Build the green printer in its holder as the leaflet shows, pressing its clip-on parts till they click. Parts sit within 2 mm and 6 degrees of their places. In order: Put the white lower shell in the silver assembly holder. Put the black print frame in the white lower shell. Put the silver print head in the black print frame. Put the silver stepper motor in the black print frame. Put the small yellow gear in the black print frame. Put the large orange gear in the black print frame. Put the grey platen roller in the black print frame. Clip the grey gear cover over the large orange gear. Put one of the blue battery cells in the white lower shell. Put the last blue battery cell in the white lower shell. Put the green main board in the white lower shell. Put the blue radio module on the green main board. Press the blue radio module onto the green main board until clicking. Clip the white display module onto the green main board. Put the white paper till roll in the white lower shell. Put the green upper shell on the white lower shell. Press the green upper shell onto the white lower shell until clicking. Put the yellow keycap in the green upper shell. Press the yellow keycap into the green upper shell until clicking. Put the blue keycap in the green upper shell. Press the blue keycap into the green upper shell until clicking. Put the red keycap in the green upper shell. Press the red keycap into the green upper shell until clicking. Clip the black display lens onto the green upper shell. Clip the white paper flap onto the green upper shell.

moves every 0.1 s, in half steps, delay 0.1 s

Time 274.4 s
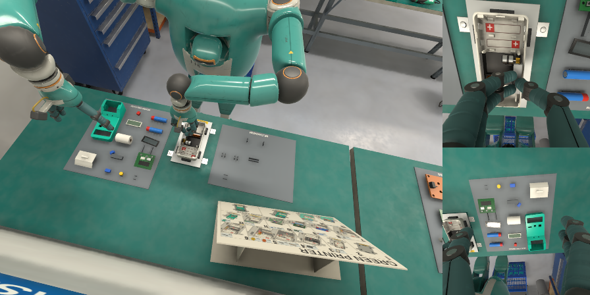C562 R417631334500600500402500521126t500425646i512574647m488574647e388577404 L483675356501600499402501519000t500507644i512493646m488493646e555601349

L500506500
L500510500
L500512500
L500510500
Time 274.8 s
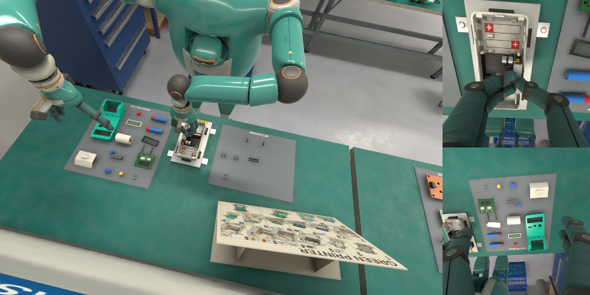C562 R417631334500600500402500521126t500425646i512574647m488574647e388577404 L483676356500600499402501519000t500507644i512493646m488493646e555601349

hold
hold
hold
L500506500
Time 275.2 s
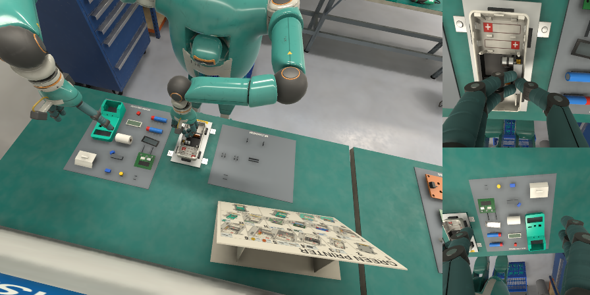C562 R417631334500600500402500521126t500425646i512574647m488574647e388577404 L483677356500600498402501519000t500507644i512493646m488493646e555602349

L500510500
L500516500
L500520500
L500524500
